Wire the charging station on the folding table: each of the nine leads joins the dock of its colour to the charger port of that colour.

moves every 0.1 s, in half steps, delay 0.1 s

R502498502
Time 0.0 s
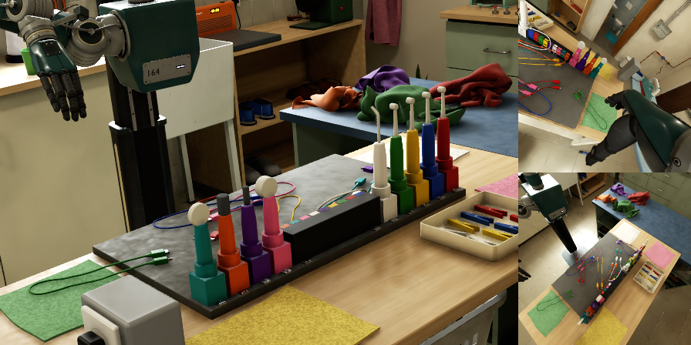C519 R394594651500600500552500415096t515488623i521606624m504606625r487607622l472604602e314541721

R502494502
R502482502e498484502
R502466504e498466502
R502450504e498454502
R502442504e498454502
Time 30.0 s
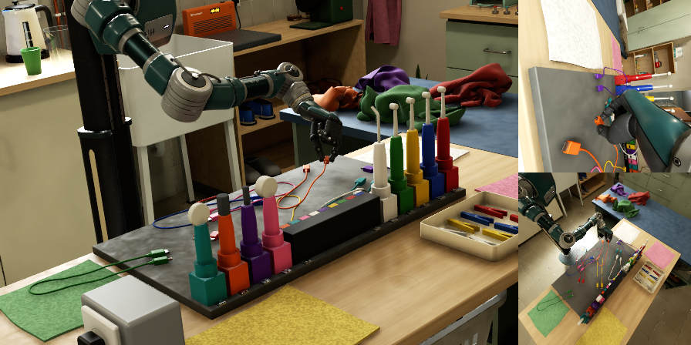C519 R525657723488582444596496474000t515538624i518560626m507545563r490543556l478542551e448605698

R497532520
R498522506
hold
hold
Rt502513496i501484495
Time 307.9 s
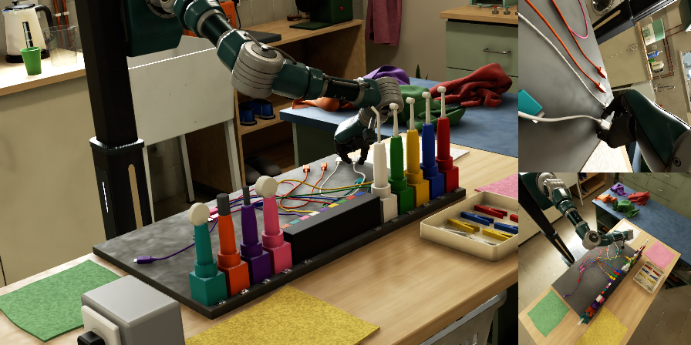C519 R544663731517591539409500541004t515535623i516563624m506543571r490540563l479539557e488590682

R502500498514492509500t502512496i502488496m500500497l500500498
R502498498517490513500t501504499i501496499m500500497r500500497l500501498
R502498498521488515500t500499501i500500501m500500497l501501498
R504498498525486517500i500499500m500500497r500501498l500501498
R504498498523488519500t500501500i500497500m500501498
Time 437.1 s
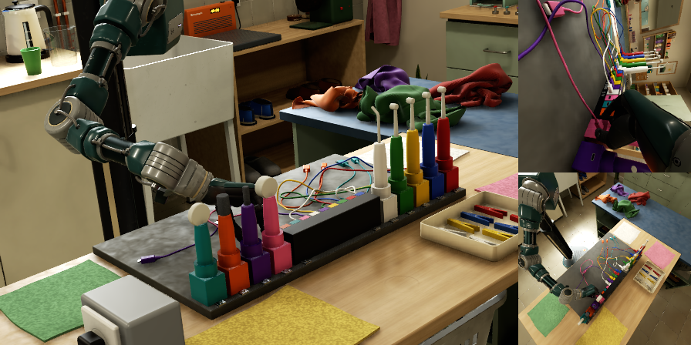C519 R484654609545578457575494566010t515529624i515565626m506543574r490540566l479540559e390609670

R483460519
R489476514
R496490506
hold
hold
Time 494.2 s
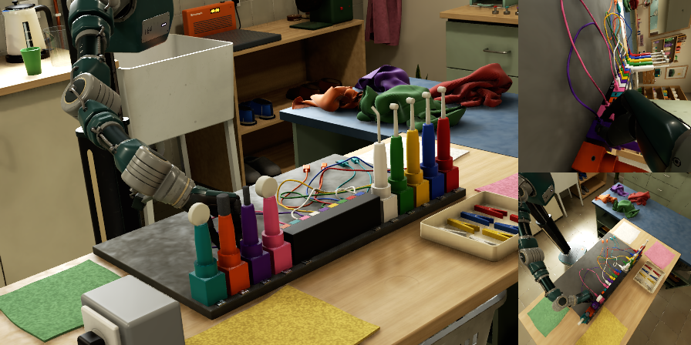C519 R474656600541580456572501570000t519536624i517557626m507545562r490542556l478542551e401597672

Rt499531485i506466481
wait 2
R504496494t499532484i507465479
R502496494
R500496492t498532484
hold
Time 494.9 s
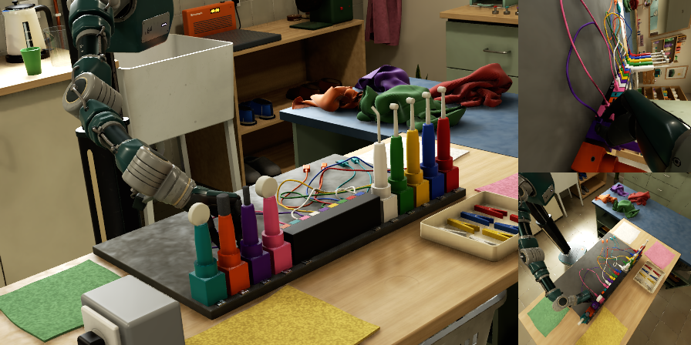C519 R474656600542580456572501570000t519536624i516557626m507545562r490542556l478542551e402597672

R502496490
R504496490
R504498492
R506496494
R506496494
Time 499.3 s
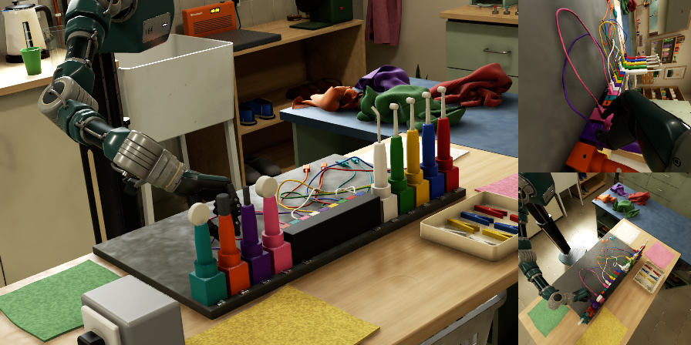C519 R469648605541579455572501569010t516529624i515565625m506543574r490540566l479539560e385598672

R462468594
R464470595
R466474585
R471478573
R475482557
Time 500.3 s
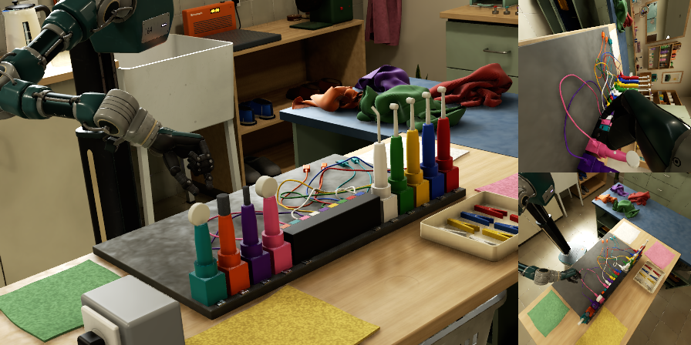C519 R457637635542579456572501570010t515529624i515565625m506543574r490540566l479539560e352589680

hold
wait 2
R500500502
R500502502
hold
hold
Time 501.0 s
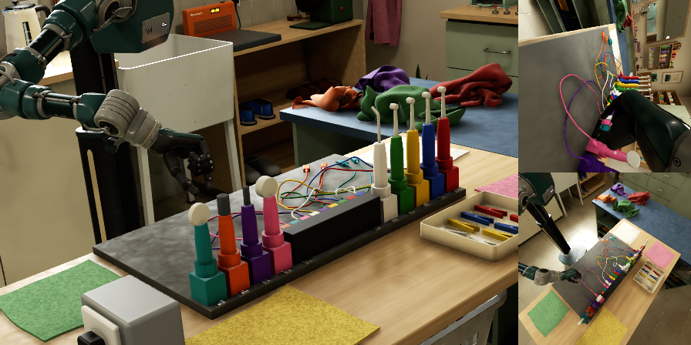C519 R457637635542579456572501570010t515529624i515565625m506543574r490540566l479539560e353589680

hold
B500500503
B500500510
B500500522
R500498502 B500500536
B500500548
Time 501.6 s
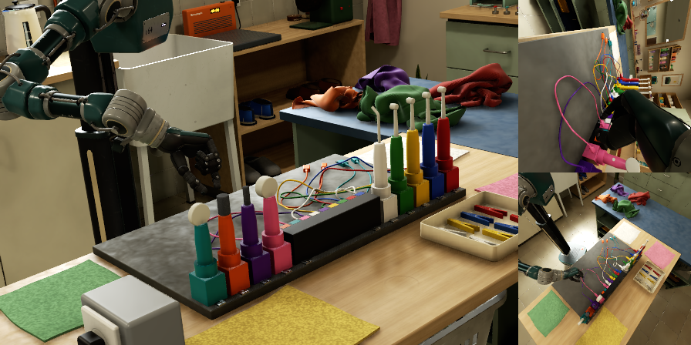C519 R463637638544579457569501572010t515529624i515565625m506543574r490540566l479539560e355589679

B501500558
B501500566
B500500574
B500500579
B500500583
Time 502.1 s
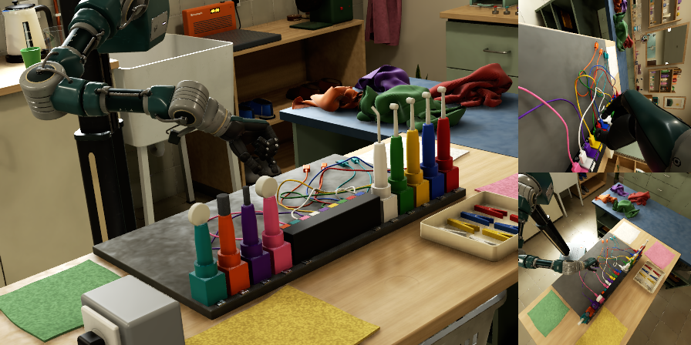C519 R495637655552579468552501586010t515529624i515565625m506543574r490540566l479539560e379589672

B500500585
B500500585
B500500582
B501499578
B500499572
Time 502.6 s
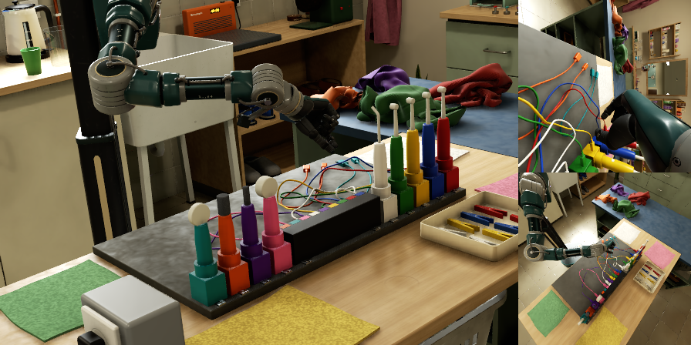C519 R530637689559579484525501597010t515529624i515565625m506543574r490540566l479539560e414589671

B500500564
B500500555
B500500545
B500500533
B500500520
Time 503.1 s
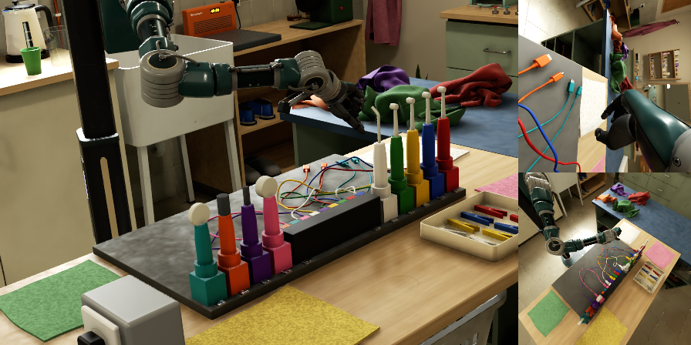C519 R547637717561579496505501600010t515529624i515565625m506543574r490540566l479539560e439589677

hold
hold
hold
hold
hold
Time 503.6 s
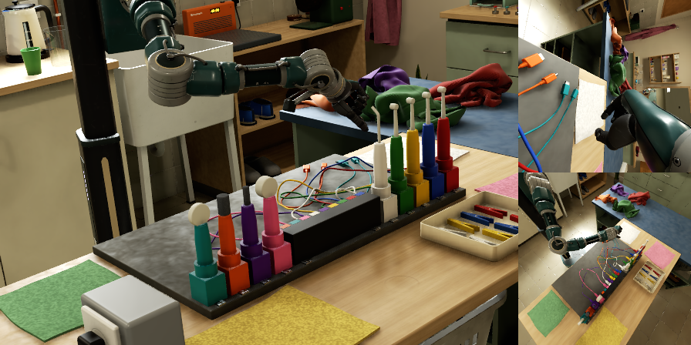C519 R549637720561579498503501600010t515529624i515565625m506543574r490540566l479539560e443589679

R496500506500508500500t500498501i500502500
R492504510500518502500
R487508515500528504500
R485508517500534506500
R485510519502538506500
R485510521504540506500
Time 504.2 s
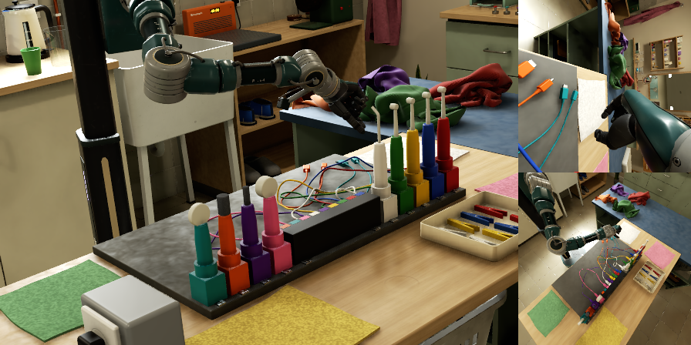C519 R547639722557581487519501598013t515527625i516566625m506543574r490540566l479539560e441587677

R485512523504540504500
R485512521504540504500
R487510519504542504500
R487510519504542504500
R487510519504542504500
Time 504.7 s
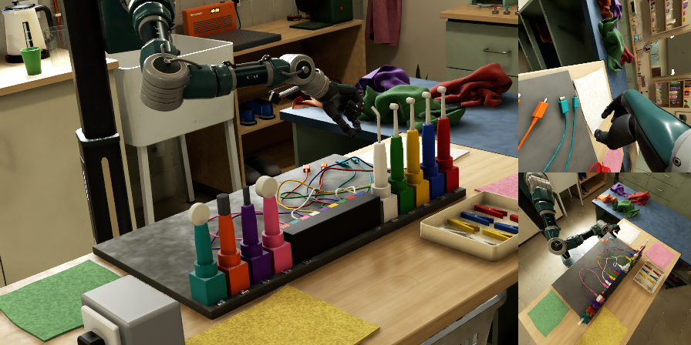C519 R544642726546584472551500586013t515527625i516566625m506543574r490540566l479539560e439593680

R487510519504542504500
R489510520504542504500
R487512519504540504500
R487512517504540504500
R487510515506540502500
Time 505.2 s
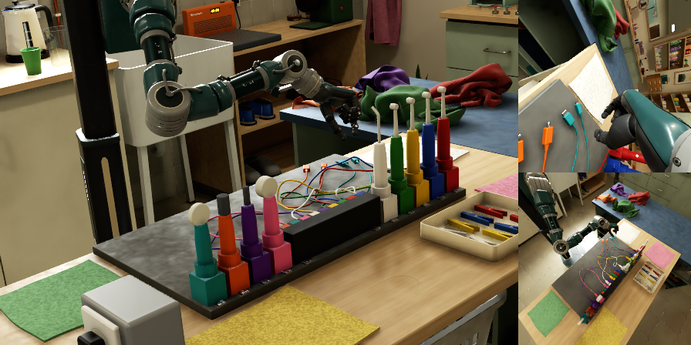C519 R540645730531587461578500562013t515527625i516566625m506543574r490540566l479539560e437611691

R489510516504540502500
R491508514504540502500
R493506512502542500500
R496506508502542500500
R498504506502542500500
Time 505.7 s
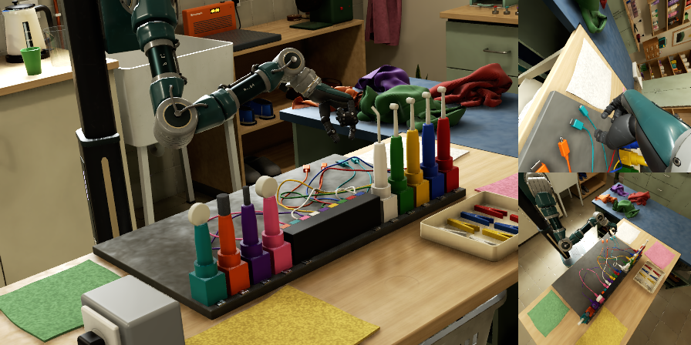C519 R538648733514589457595500531013t515527625i516566625m506543574r490540566l479539560e439623705

R500500504500540500500
R500498504500540500500
R502498502500540500500
R502500502500542500500
R502498500500542500500
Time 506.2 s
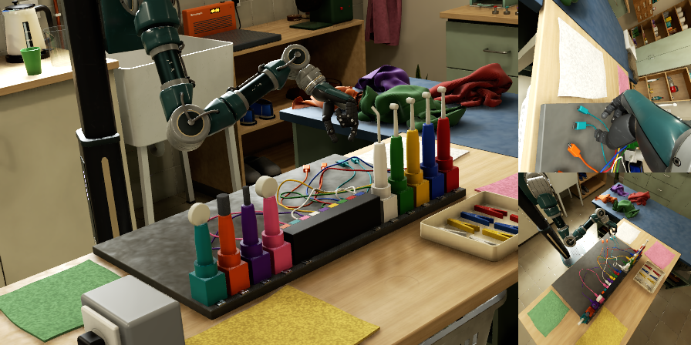C519 R537649734498589455600500496013t515527625i516566625m506543574r490540566l479539560e445630718

R502498500500542502500
R502498500498540502500
R502500502498540500500
R500500500500540500500
R500498500500540500500
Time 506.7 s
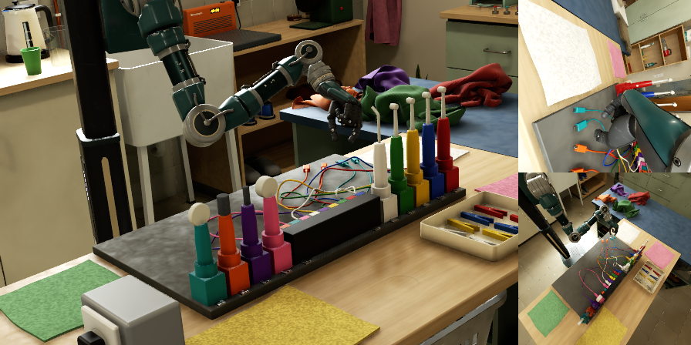C519 R538649734482589458592500461013t515527625i516566625m506543574r490540566l479539560e453632730

R502498498500542500500
R502498498498542500500
R500498498500542500500e530498557
R500498498500540500500e525500573
R500500500500540500500
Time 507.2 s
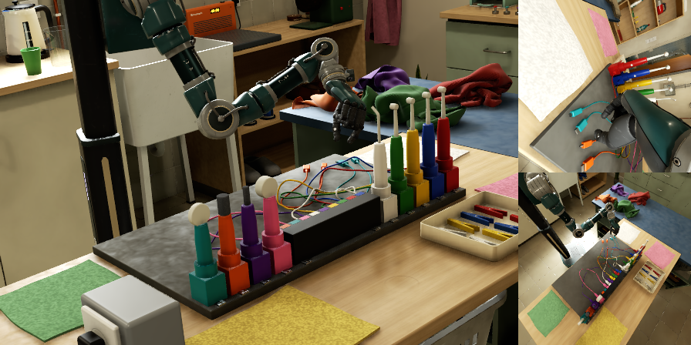C519 R538649733469589468572500431013t515527625i516566625m506543574r490540566l479539560e461632741

R500500500498540500500e534490548
R500498496498542500500e534486544
R500498496500542500500e534484556
R498498498500540500500e533480564
R498498498500540500500e533476566
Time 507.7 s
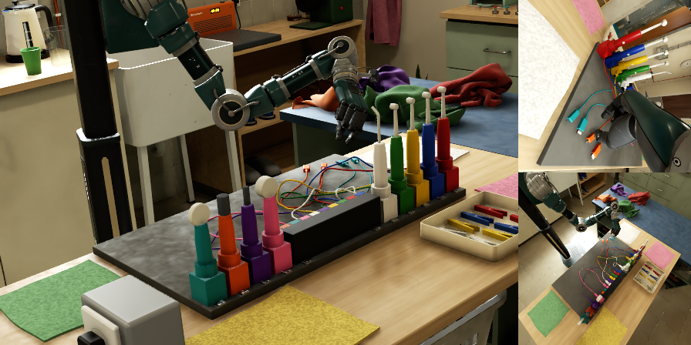C519 R538649733459589481543500410013t515527625i516566625m506543574r490540566l479539560e468630755

R498498498498540502500e535472562
R498498498498540500500e540466554
R498500498498540500500e538464548
R498498498500540500500e540460542
R498498498500540500500e542458536
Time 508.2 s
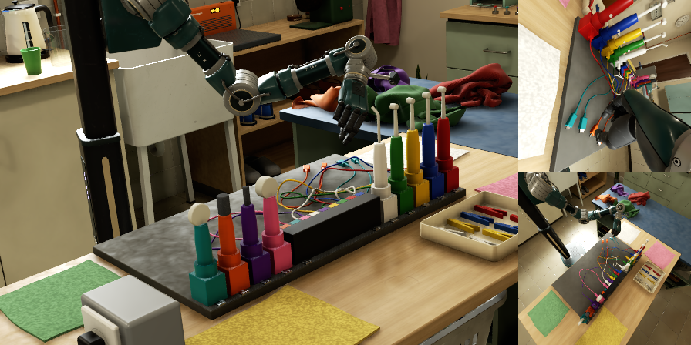C519 R538649733455589496509500400013t515527625i516566625m506543574r490540566l479539560e476623770

R498498498500542500500e543454530
R496498496498542500500e543452524
R496498498498540500500e543450518
R496498498500540500500e542448512
R496498496500540500500e544448506
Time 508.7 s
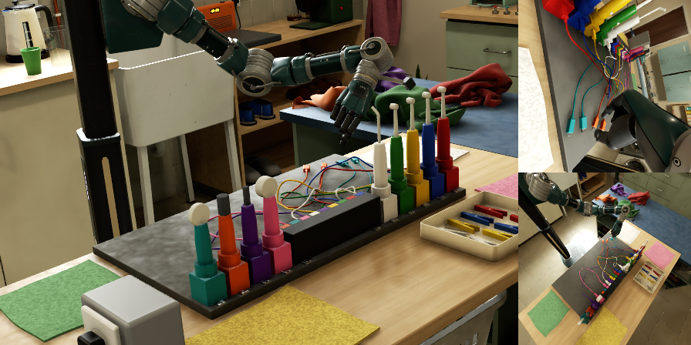C519 R538649733456589512473500404013t515527625i516566625m506543574r490540566l479539560e486612778

R496498496500540502500e542448500
R496498498500540502500e540448494
R494498498498542500500e538448490
R494498498498542500500e535450486
R494500498500540500500e533452481
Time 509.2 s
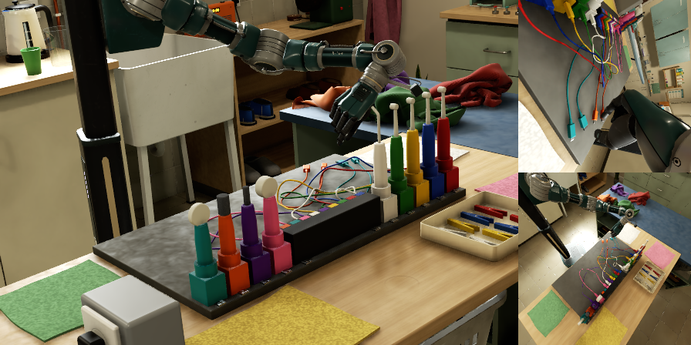C519 R538649732463589527441500419013t515527625i516566625m506543574r490540566l479539560e496599778

R494502498500538500500e529460475
R494508498500534500500e523468473
R494520500500524500500e517478475
R496526500500514500500e513486477
R496520502e507494482
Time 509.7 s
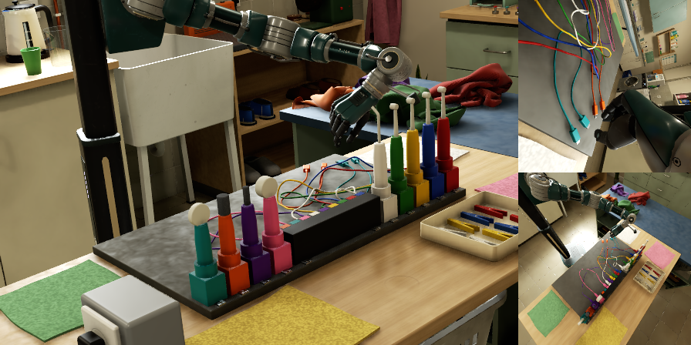C519 R538651732473589537420500440013t515527625i516566625m506543574r490540566l479539560e502590774

hold
hold
hold
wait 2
R496504494498508500500
R496512490496514502500e511494466
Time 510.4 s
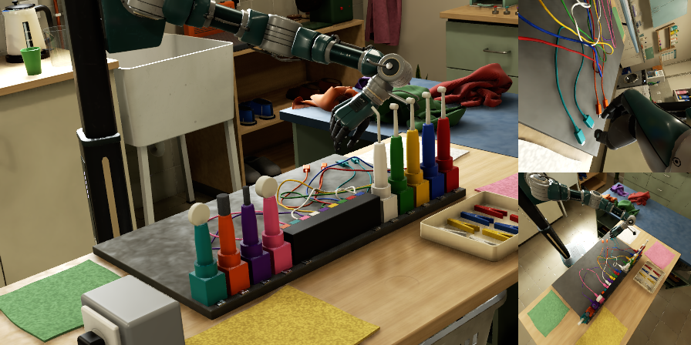C519 R538654732474589537418500442013t515527625i516566625m506543574r490540566l479539560e503590773

R497528486496518504500e512496448
R500540490498516504500e509502438
R498542492498512502500e503510442
R496532498
R496516502
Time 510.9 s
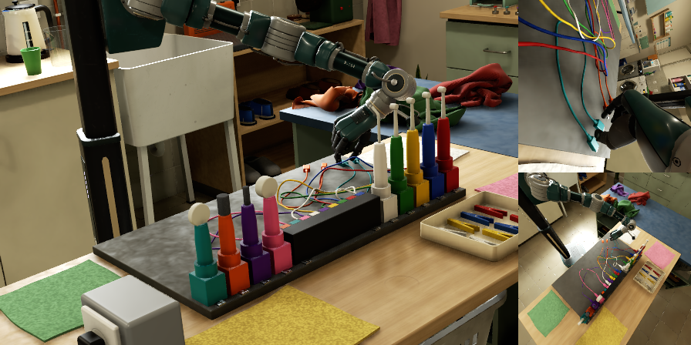C519 R539661729476589538412496453013t515527625i516566625m506543574r490540566l479539560e504590763

hold
Rt501499500
hold
Rt502499500
hold
Rt503498500
R494500506500494502500
